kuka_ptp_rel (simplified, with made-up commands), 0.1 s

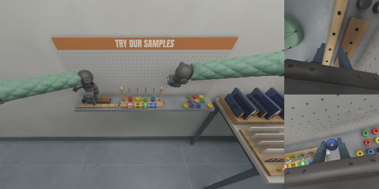R joints 102 51 -117 122 -132 63 85, 758 -216 172, 58 0 -82, 0 -100 0, 31. L joints 77 60 -94 110 78 -78 -38, 705 327 60, 0 0 -100, 100 0 0, 34. Torso joints 757. Base. Head 0 44. Camera 146 0 670, 72 -1 -70, -1 -100 0

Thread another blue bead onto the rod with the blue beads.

R: PTP_REL {A1 0.80, A2 -1.61, A3 0.88, A4 0.71, A5 1.30, A6 1.66, A7 1.25}
R: GRIP(23.1)
L: PTP_REL {A1 0.06, A2 0.01, A3 0.03, A4 0.02, A5 0.06, A6 -0.06, A7 -0.01}
SET_torso({t1 -1.0})
